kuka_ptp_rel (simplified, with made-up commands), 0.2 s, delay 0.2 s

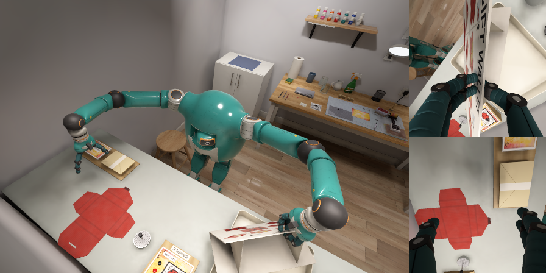R joints 96 72 -57 74 -88 103 26, 572 -366 213, 1 1 -100, -100 1 -1, 126, tips 0 -75 146, 12 74 147, -12 74 147. L joints 129 89 -99 59 -65 113 38, 468 510 316, -15 -14 -98, 75 63 -21, 0, tips 0 8 145, 12 -7 146, -12 -7 146. Torso joints 433. Base. Camera 857 366 981, -66 -32 -68, -50 86 7

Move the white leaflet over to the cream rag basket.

L: PTP_REL {A1 -0.39, A2 -0.54, A3 -0.04, A4 -1.10, A5 0.09, A6 0.11, A7 -0.67}
